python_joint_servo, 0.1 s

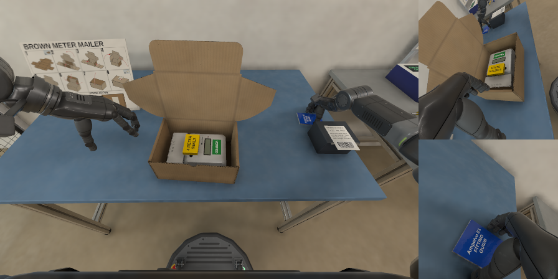R joints 70 54 -76 60 69 -45 19, 623 -469 874, 1 -1 -100, 99 -14 1, 86, tips 15 -4 124, 21 98 125, 4 98 125, -13 99 122, -27 99 105. L joints 105 81 -88 127 110 -65 -14, 341 241 1074, 0 0 -100, -50 87 0, 88, tips 15 6 124, 20 -95 127, 4 -99 125, -13 -100 121, -27 -96 106. Torso joints 311. Base. Head 0 50. Camera 82 0 1396, 62 0 -78, 0 -100 0
right.servo_j([1.225, 0.935, -1.320, 1.040, 1.203, -0.778, 0.329])
right.gripper.move(0.086)
right.move_thumb(0.015, -0.004, 0.124)
right.move_index(0.021, 0.098, 0.125)
right.move_middle(0.004, 0.098, 0.125)
right.move_ring(-0.013, 0.099, 0.122)
right.move_little(-0.027, 0.099, 0.105)
left.servo_j([1.835, 1.415, -1.535, 2.222, 1.914, -1.131, -0.244])
left.gripper.move(0.088)
left.move_thumb(0.015, 0.006, 0.124)
left.move_index(0.020, -0.095, 0.127)
left.move_middle(0.004, -0.099, 0.125)
left.move_ring(-0.013, -0.100, 0.121)
left.move_little(-0.027, -0.096, 0.106)
torso.move(0.311)
base.move(0.000, 0.000, 0.000)
head.move(0.001, 0.871)

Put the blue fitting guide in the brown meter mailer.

right.servo_j([1.233, 0.937, -1.317, 1.044, 1.205, -0.790, 0.326])
right.gripper.move(0.076)
right.move_thumb(0.015, 0.002, 0.124)
right.move_index(0.021, 0.092, 0.125)
right.move_middle(0.004, 0.094, 0.125)
right.move_ring(-0.013, 0.095, 0.122)
right.move_little(-0.027, 0.097, 0.106)
left.move_thumb(0.015, 0.005, 0.124)
left.move_index(0.021, -0.100, 0.125)
left.move_little(-0.028, -0.099, 0.105)
